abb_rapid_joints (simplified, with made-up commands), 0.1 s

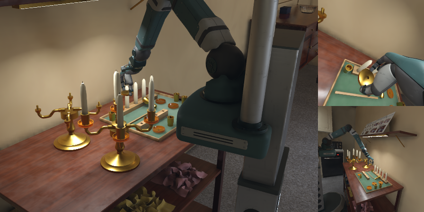R joints 32 49 99 -4 0, 588 -316 927, -1 0 -100, 85 -53 -1, 32, tips 15 13 124, 15 77 125, 6 44 63. Torso joints 735. Base. Camera -178 981 1503, 38 -83 -40, -90 -43 2
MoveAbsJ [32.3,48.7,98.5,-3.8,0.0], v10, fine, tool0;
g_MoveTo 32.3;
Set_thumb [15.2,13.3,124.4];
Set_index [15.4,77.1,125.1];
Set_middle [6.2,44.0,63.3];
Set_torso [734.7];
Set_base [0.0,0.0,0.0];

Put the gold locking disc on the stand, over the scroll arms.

MoveAbsJ [26.5,47.1,96.9,-0.8,0.3], v400, fine, tool0;
g_MoveTo 17.8;
Set_thumb [16.2,30.2,122.3];
Set_index [16.9,60.9,122.2];
Set_middle [6.1,44.1,63.2];
